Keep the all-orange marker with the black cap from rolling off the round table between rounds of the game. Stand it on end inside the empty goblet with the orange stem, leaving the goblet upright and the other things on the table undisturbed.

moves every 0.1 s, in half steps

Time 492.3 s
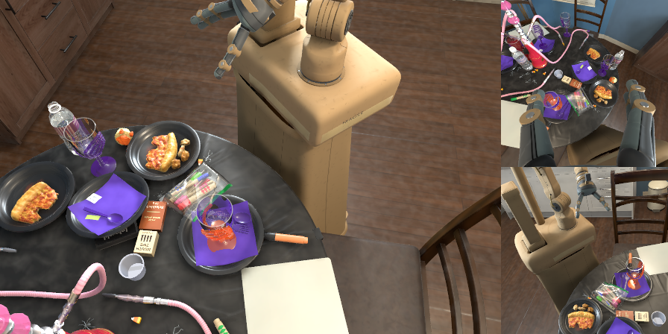C556 R479607385423561482467487594106t500437622i510562623m490562623e545571443

R500500496
R509506491503496499500t500506500i500494500m500494500
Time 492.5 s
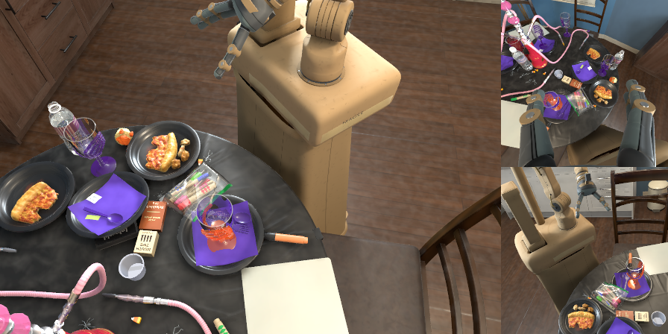C556 R479607385423561482467486593106t500437622i510562623m490562623e545571443

R521516483509488495500t500512500i500489500m500489500
R537530473522476490500t500511500i500489500m500489500
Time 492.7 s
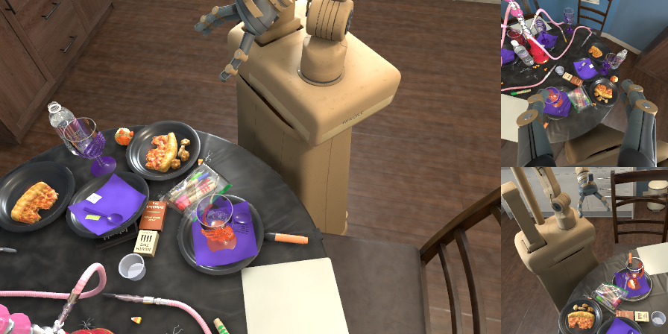C556 R482609383426564480461483591095t500445623i510554624m490554624e544571443

R553544460535462485500t500510499i500490499m500490499
R563556452545450483500t500507499i500490499m500490499
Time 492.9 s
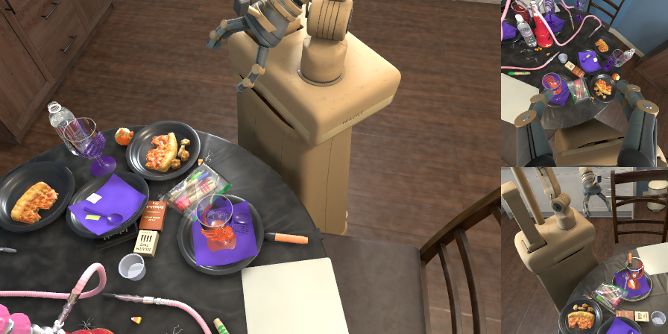C556 R488614378432571479447472580084t500450622i510548623m490548623e543571441

R569564450549442483500t500506500i500489500m500489500
R571572451550438486500t500505500i500488500m500488500
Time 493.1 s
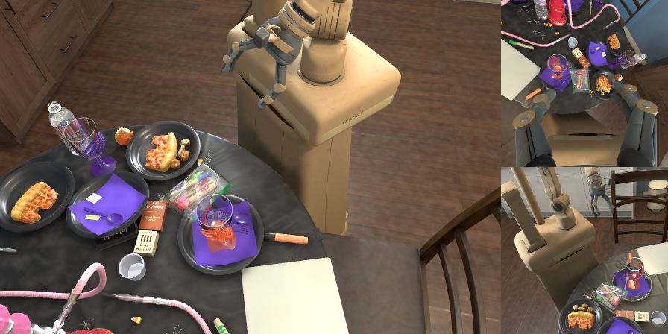C556 R494620375439576480433464566076t500453622i510544623m490544623e541570437

R572580452549436489500t500506500i500487500m500488500
R572588452545434492500t500507500i500488500m500488500
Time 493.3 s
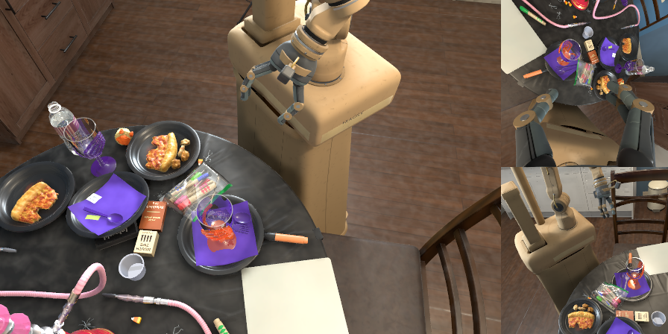C556 R502628370446582481420457541066t500456622i510537623m490537623e540570431

R572594453545432494500t500508500i500489500m500489500
R569598454544432496500t500509500i500495500m500495500
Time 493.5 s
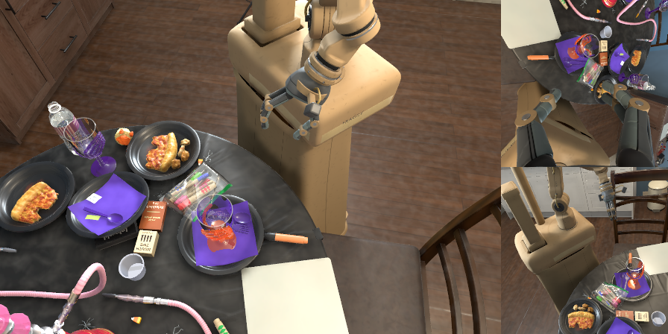C556 R512641364453587484412453504053t500461622i510529623m490529623e539571424

R566602455541434497500t500509500i500496500m500495500
R560606459538434498500t500509500
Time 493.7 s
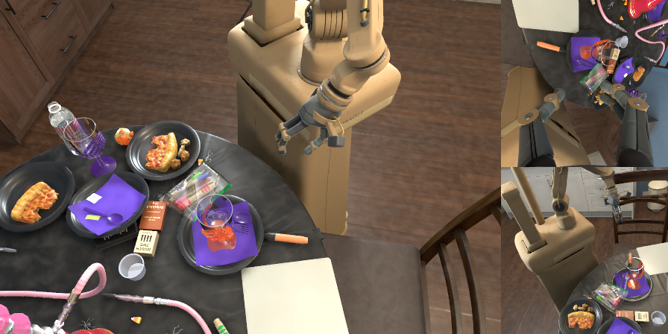C556 R519653359457589487414455476046t500467622i510527623m490527623e540573414

R554610463536432499500t500503500i500497500m500497500
R549614465533430500500t500512498i500488498m500489498
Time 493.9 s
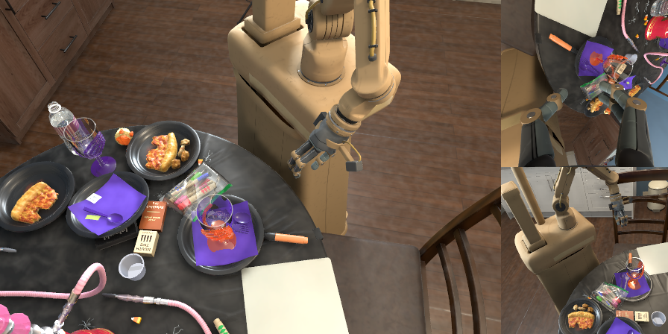C556 R524665355459591488424459449042t500470622i510526623m490526623e542577404

R543618467533428500500t500504500i500499500m500499500
R535618472530426501500t500510498i500494499m500494499
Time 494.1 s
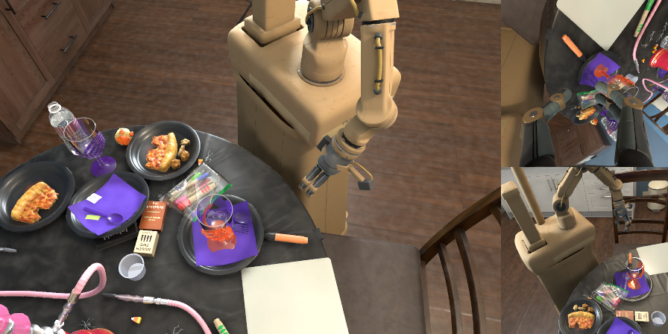C556 R528674353461591490436465432031t500475622i510521622m490521622e545584395

R527618475529422500500t500498501i500505501m500505501
R516616479526430501500
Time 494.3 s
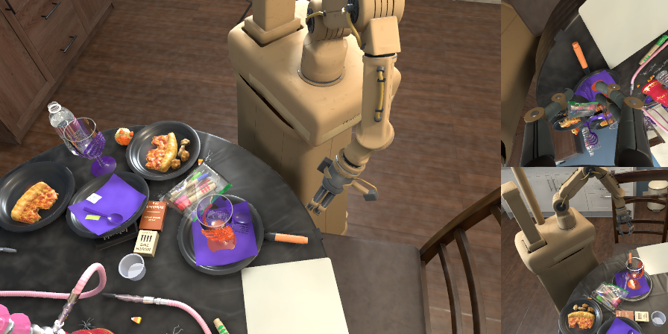C556 R532690350463592489465476410031t500476622i510522623m490522623e547592387

R508612482522442501500t500496501
R504600486515460500500
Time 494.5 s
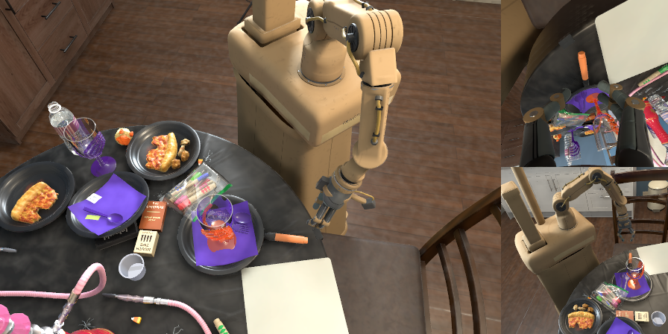C556 R532700349464593490479481404036t500474622i510525623m490525623e548601381

R498586490509482500500
R494566493
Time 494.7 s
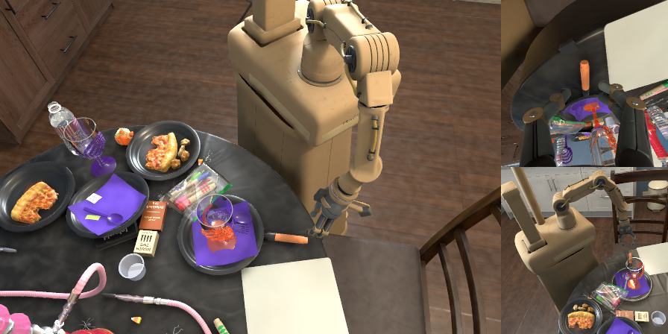C556 R532711348465593491487486402037t500473622i510525623m490526623e548610378

R494546495501500498500
R495528496
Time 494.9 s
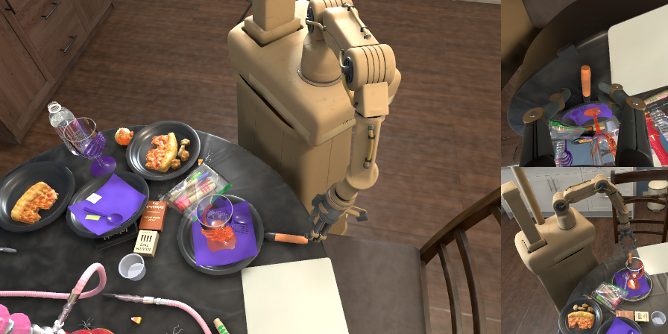C556 R531715347465593492487486402038t500473622i510525623m490526623e548614376

R496516498
R498508499
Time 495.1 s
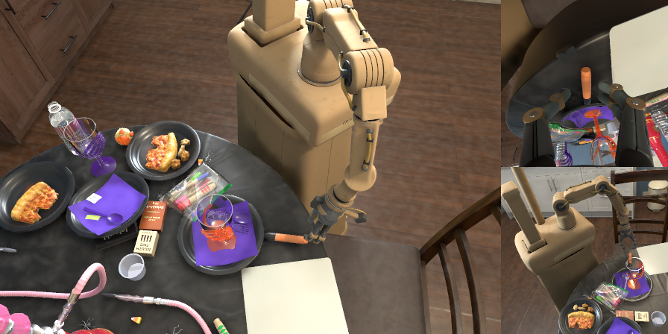C556 R531716347465593492487486402038t500473622i510525623m490526623e547616376

R499504497
hold
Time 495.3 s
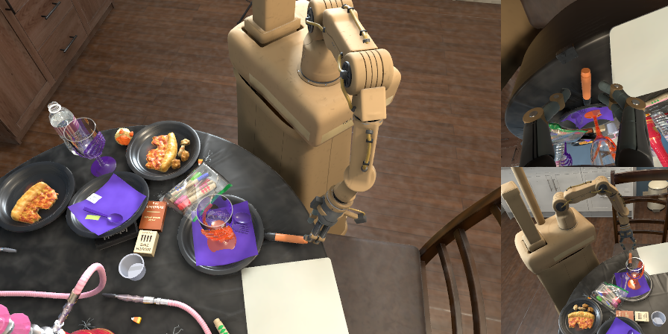C556 R531717347465593491487486402038t500473622i510525623m490526623e547617376

hold
R498502499t500501500i500499500m500499500
R489514495
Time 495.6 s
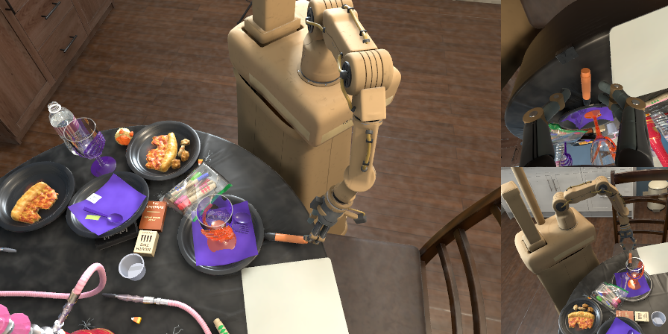C556 R531717347465593491487486402037t500474622i510525623m490526623e547617376

R481528494501502498500t500509498i500493499m500493499
R479538493t500502500i500497500m500497500
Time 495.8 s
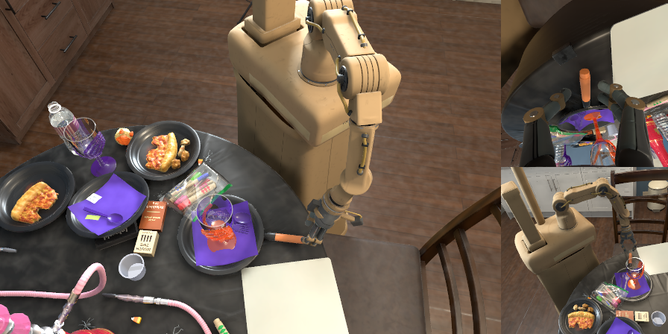C556 R529720346466594492486486402034t500475622i510524623m490524623e546620375

R483542494t500507499i500495499m500495499
R488538497t500515495i500488496m500488496
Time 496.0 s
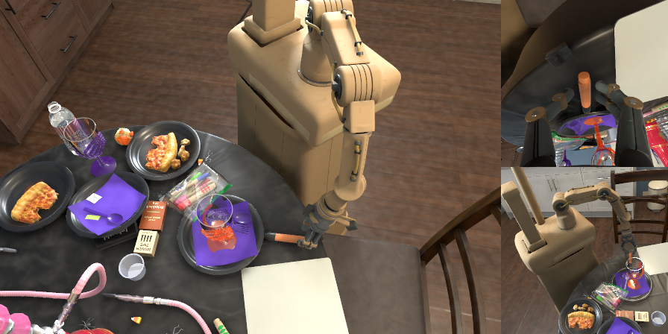C556 R527725346466594492486487402029t500478622i510521623m490521623e544624375

R493530497t500500501i500500501m500499500
R497518497500500500500i500503501m500503501
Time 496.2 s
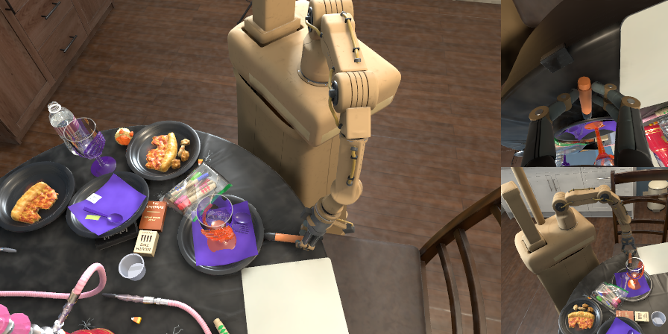C556 R526728346466594492486487402015t500486620i510516621m490515621e544628374

R499510497t500491503i500506502m500506502
hold
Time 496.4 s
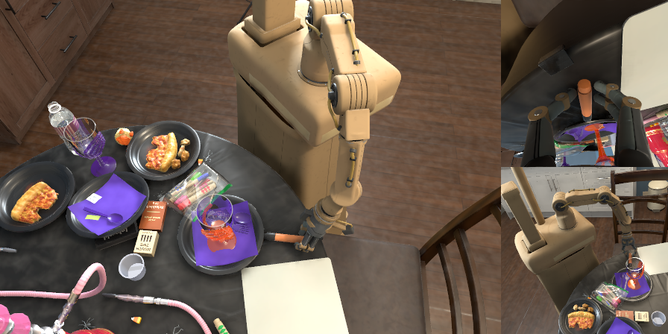C556 R526729345466594492486487402024t500482621i510520623m490520623e544629375

R500506500t500494501i500501500
Rt500494501
Rt500493502
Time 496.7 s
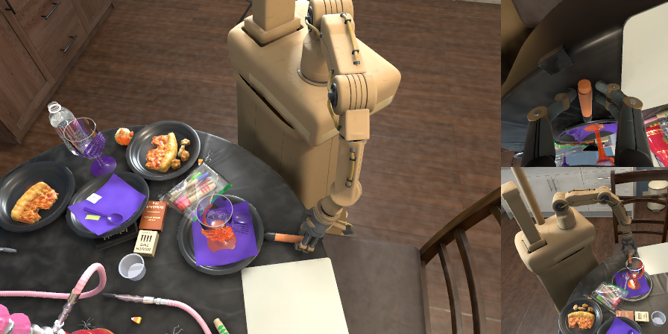C556 R526729346466594492486487402025t500482621i510521623m490521623e544629375

Rt500498502i500497500m500498500
Rt500501502i500495500m500495500
Rt500502501i500495500
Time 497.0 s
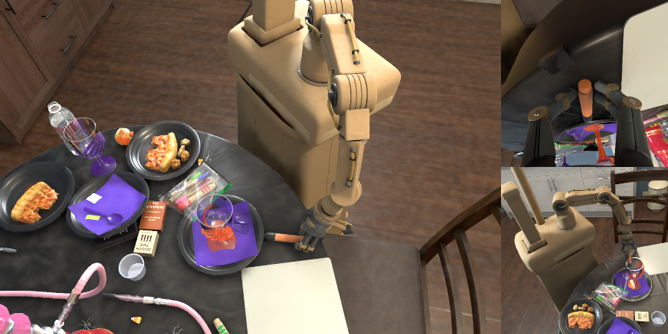C556 R526729346466594492486487402022t500483621i510519623m490519623e544629375

Rt500503501i500495500m500495500
Rt500503501i500495500m500495500
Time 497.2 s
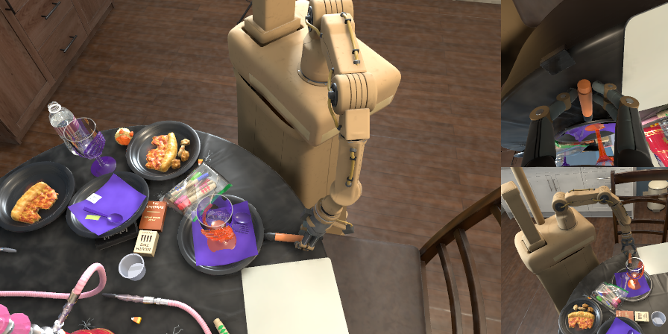C556 R526729346466594493486487402018t500484622i510516623m490517623e544629375

Rt500499501i500495500m500501500
R498506495t500500501i500499500m500499500
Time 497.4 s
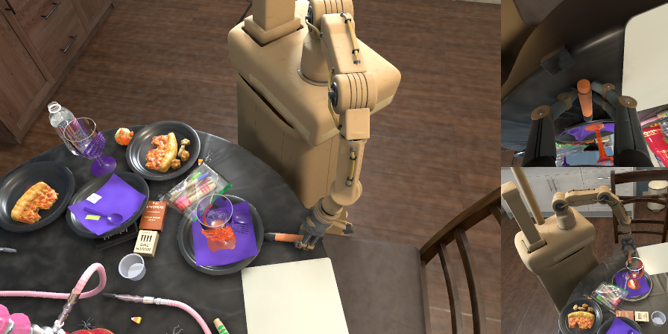C556 R526729346466594493486487402017t500484622i510515624m490516624e544628375

Rt500506498i500495498m500494498
Rt500513495i500491496m500489496
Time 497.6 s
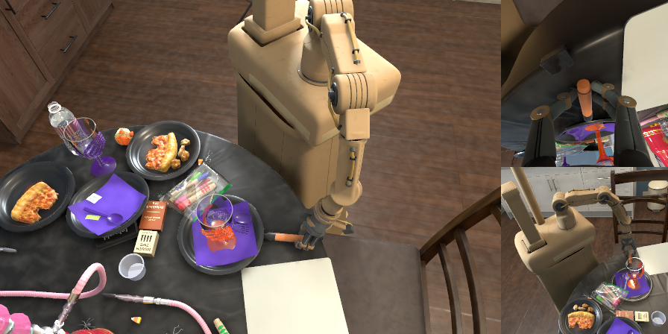C556 R526729346466594493486487402017t500484622i510515624m490516623e544629375

Rt500516493i500488495m500488495
hold
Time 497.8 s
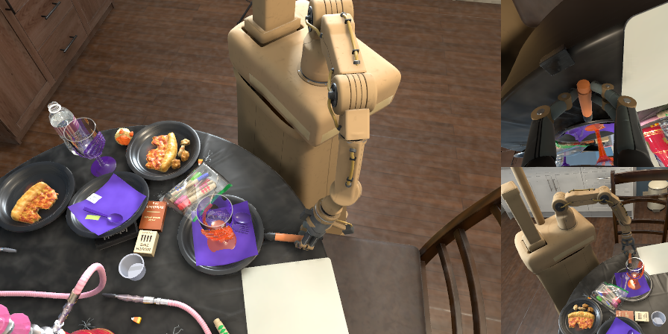C556 R526729346466594493486487402014t500485621i510514623m490515623e544629375

R506502496m500489496
R513500495
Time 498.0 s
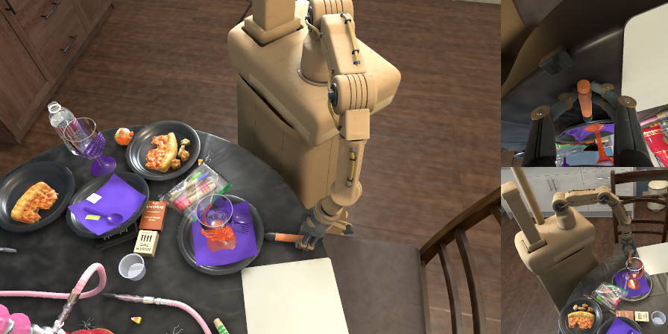C556 R527729346466594492486487402014t500486621i510514623m490515622e544629375

R523492493
R529480494t500510496i500492497m500492498
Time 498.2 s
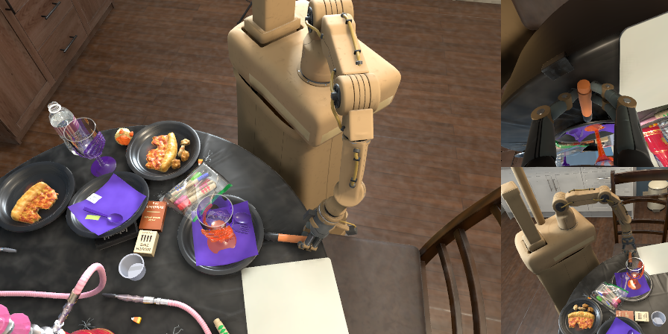C556 R529728345466594492485487402014t500486621i510514623m490515623e546628375

R523462497
R512450499
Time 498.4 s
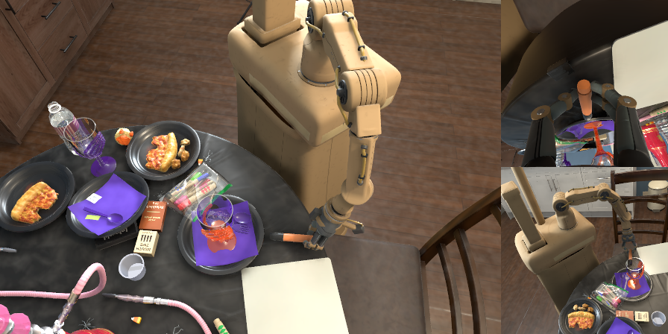C556 R532724345466594492486486402015t500486621i510514623m490515623e548625375

R504456500
R500468500t500512495i500490496m500490496
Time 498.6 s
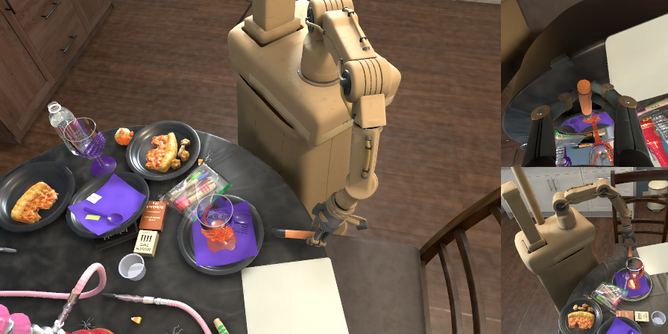C556 R532719345466594492486486402015t500486621i510514623m490515623e548620375

R498484499t500511496i500491497m500491497
Rt500510496i500492497m500492497
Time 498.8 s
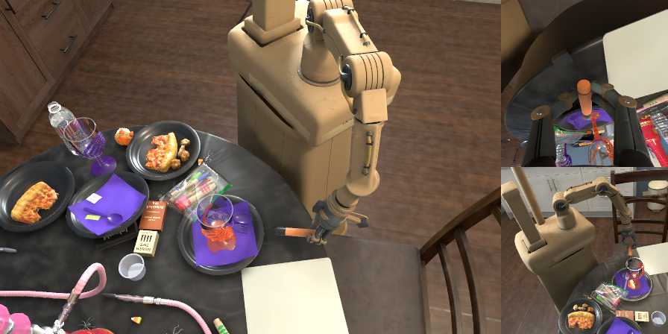C556 R532717345466594492486486402014t500486621i510514623m490515623e548618376

R500500500
hold
R501498498
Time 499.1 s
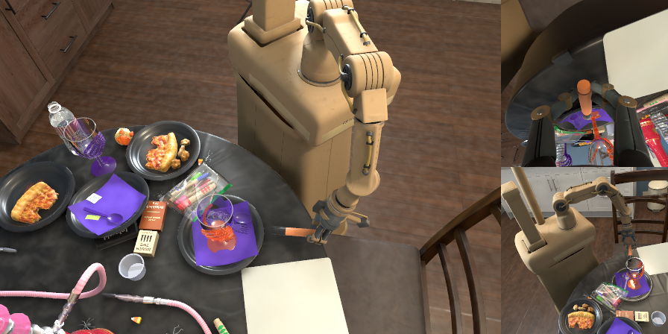C556 R532717345466594492486487402015t500485621i510514623m490515623e548618376

R499482497
R496460498499502497500
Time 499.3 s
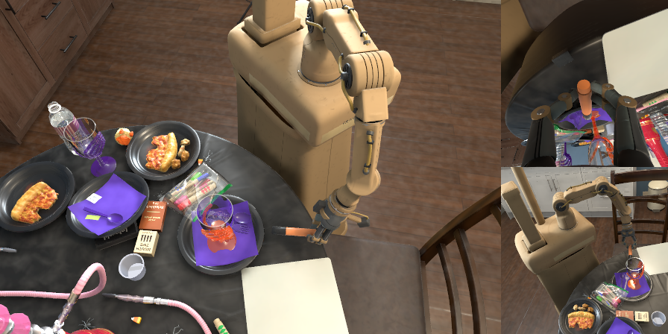C556 R532715344466594492486487402015t500485621i510514623m490515623e548616376

R492428499496506489500
R487402501493508481500t500511496i500491497
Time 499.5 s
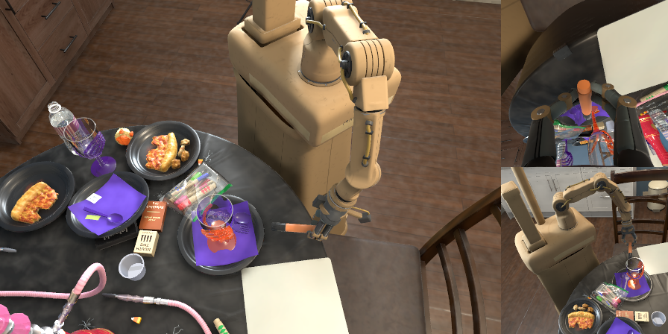C556 R532708344469595491483486402015t500485621i510514623m490515623e546609378

R476388500487512476500t500512495i500490496m500490496
R466384498482518472500t500514494i500489496m500489496
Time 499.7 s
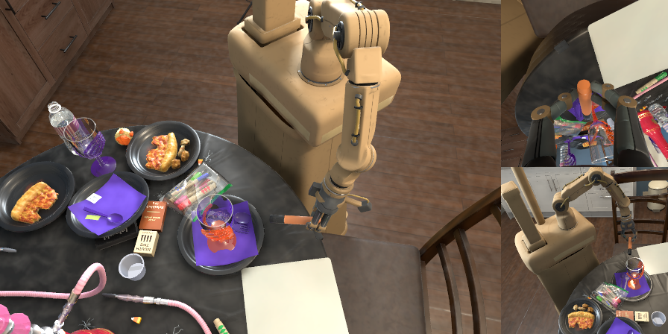C556 R530696344477597487478482404014t500486621i510514623m490515623e541598383

R455386497480524471500i500488496
R444390497477530472500
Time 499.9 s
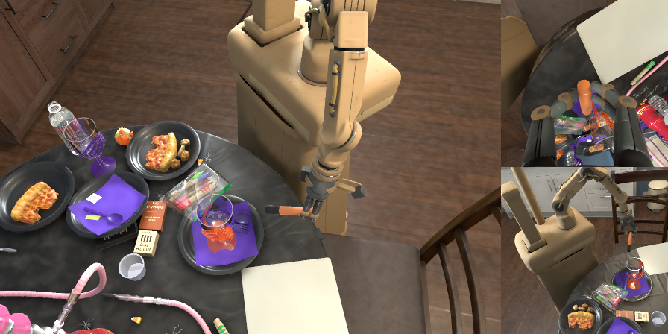C556 R525683344487597481468478408014t500486621i510514623m490515623e536588390

R429398496475538469500t500514494
R418410496474544464500
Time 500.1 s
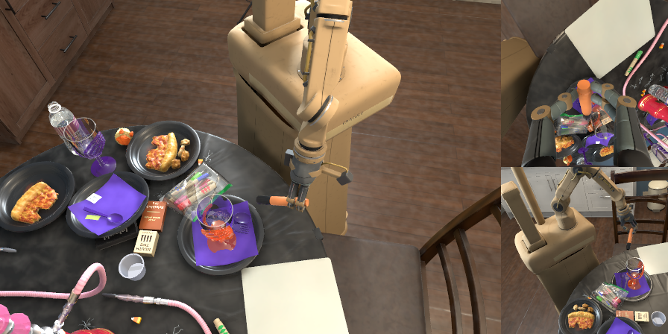C556 R520674344493597475457475413014t500486621i510514623m490515623e531582398

R415426494475546458500
R415444494475546454500
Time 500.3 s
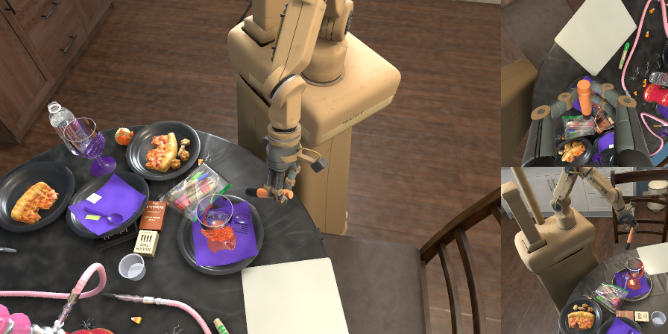C556 R512665344502594467439475425014t500486621i510514623m490515623e526580403

R419460494473544453500
R424472494469540453500
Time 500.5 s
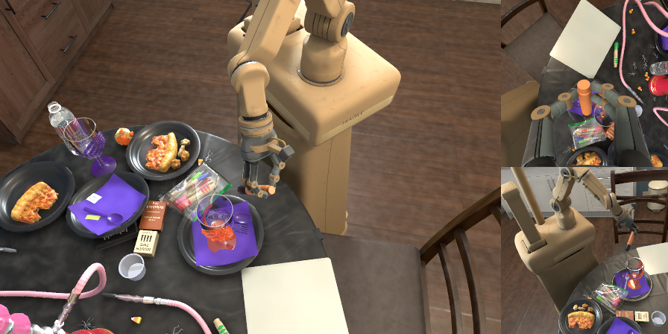C556 R501658343515587454420483442014t500486621i510514623m490515623e519581405

R427482496466536454500
R429490496465534456500
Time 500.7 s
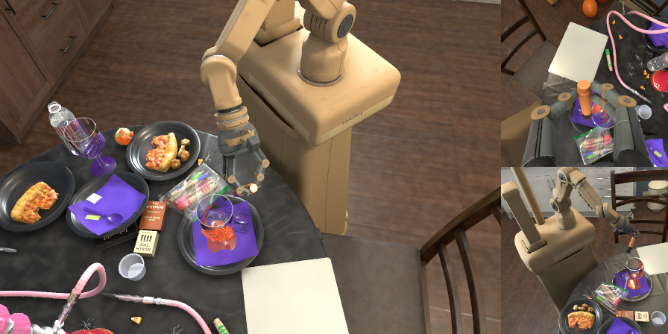C556 R493656343523577440411492455014t500486621i510514623m490515623e513583407

R432496495467528465500
R436500495472524479500
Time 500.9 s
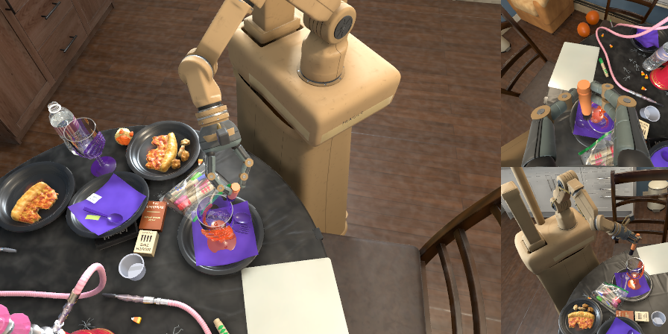C556 R485655342526565429406500466014t500486621i510514623m490515623e506588408

R451504496483516490500
R467504496492510499500
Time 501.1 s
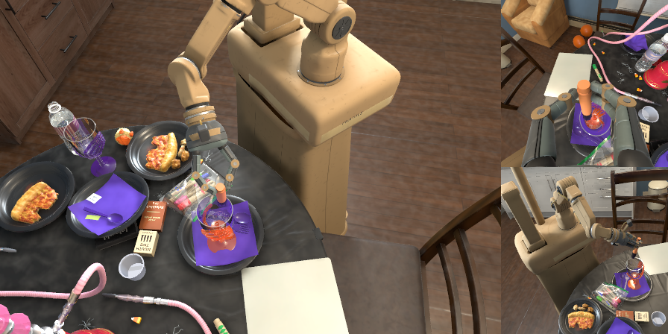C556 R480655342524559423404502471014t500486621i510514623m490515623e502591408

R479504497t500512495i500490496m500491497
R489502500498502504500t500510497i500492497m500493498
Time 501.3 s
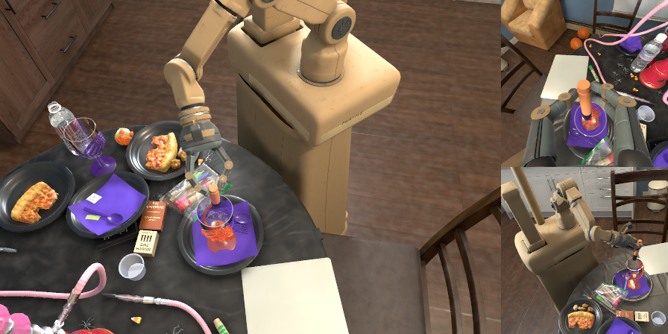C556 R476655342522557421403502474014t500486621i510514623m490515623e501592409

R496502498
hold
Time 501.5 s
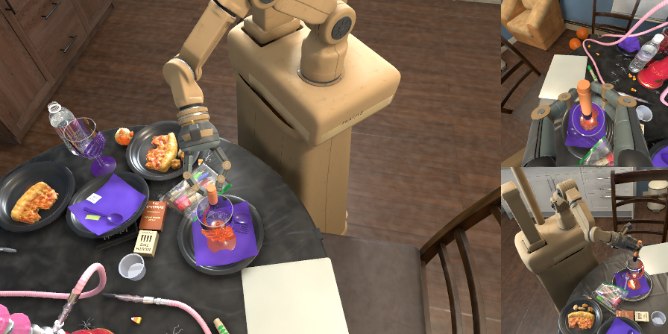C556 R476656342522557421403501474015t500485622i510514623m490515623e501592409

Rt500510496
hold
hold
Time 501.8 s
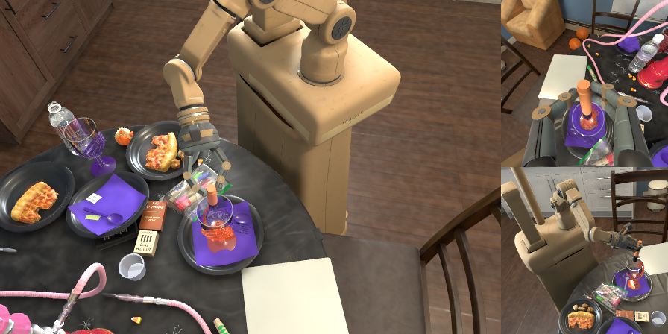C556 R476656342521557421403501474015t500486622i510514623m490515623e501592409

hold
R503500497
hold
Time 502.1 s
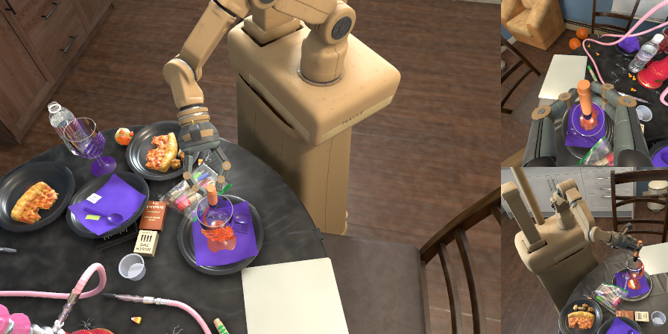C556 R476656342521557421403501474015t500486622i510514623m490515623e501592409

hold
hold
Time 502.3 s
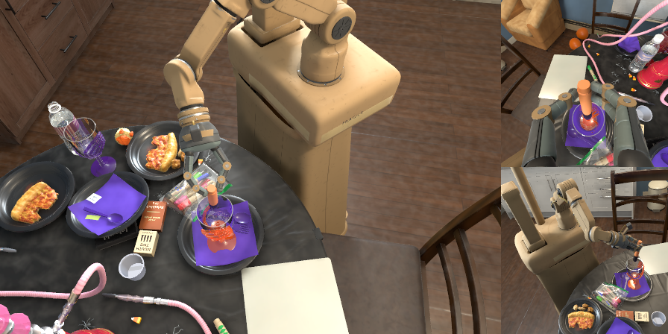C556 R476656341521557421403501474015t500486622i510514623m490515623e501592409

R502510501
R504524502t500508497i500493497m500494498
